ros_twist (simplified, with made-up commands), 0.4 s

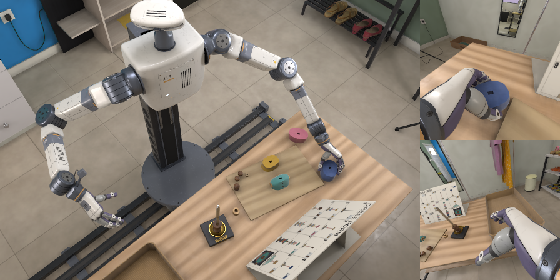R 381 -433 286, 20 74 -64, 97 -26 0, 96, tips 15 -12 123, 21 106 124, 4 106 125, -13 107 122, -28 104 102. L 634 506 30, 46 -46 -76, -71 -70 -1, 70, tips 15 0 124, 21 -86 126, 4 -83 126, -13 -82 122, -27 -85 109. Base. Camera 1061 -454 1673, -45 29 -84, 55 84 0

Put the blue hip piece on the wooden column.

right_twist: {linear: {x: 0.000, y: 0.000, z: 0.000}, angular: {x: 0.00, y: 0.00, z: 0.00}}
right_gripper: {position: 0.096}
right_thumb: {thumb_x: 0.000, thumb_y: 0.000, thumb_z: 0.000}
right_index: {index_x: 0.000, index_y: 0.000, index_z: 0.000}
right_middle: {middle_x: 0.000, middle_y: 0.000, middle_z: 0.000}
right_ring: {ring_x: 0.000, ring_y: 0.000, ring_z: 0.000}
right_little: {little_x: 0.000, little_y: 0.000, little_z: 0.000}
left_twist: {linear: {x: 0.001, y: -0.003, z: 0.000}, angular: {x: -0.03, y: 0.01, z: 0.00}}
left_gripper: {position: 0.050}
left_thumb: {thumb_x: 0.005, thumb_y: -0.082, thumb_z: -0.013}
left_index: {index_x: -0.001, index_y: 0.045, index_z: -0.004}
left_middle: {middle_x: 0.000, middle_y: 0.008, middle_z: -0.002}
left_ring: {ring_x: 0.000, ring_y: 0.000, ring_z: -0.001}
left_little: {little_x: 0.001, little_y: -0.002, little_z: 0.000}
cmd_vel: {linear: {x: 0.000, y: 0.000}, angular: {z: 0.000}}
